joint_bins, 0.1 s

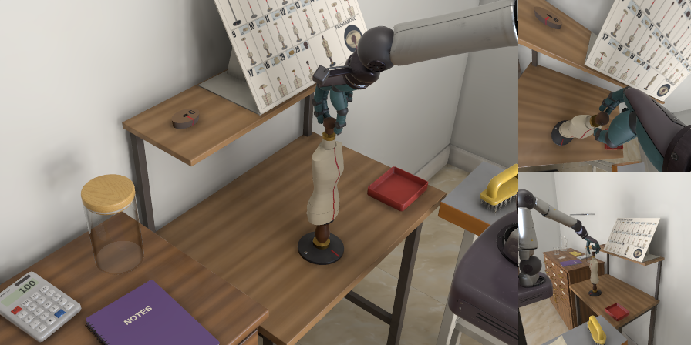R joints 25 4 38 111 -35 40 55, 502 43 357, -2 0 -100, 94 -35 -1, 35, tips 16 22 124, 24 72 126, 6 72 125, -10 41 66, -21 39 59. Torso joints 665. Base. Camera -146 976 1070, 54 -59 -60, -74 -67 0

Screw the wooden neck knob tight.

136 127 128 129 161 119 77 93 128 128 128 128 128 128 128 128 128 128 128 128 128 128 128 128 128 128 128
